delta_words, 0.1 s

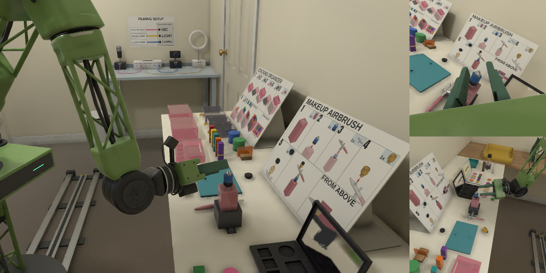R 42 350 678, 83 7 55, 47 -61 -64, 36. Base. Camera 515, 0 37 93, 100 0 0

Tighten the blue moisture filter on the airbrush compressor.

R left 1 up 13 away 1 tipnear 20 ccw 13 tipright 8 B500500500
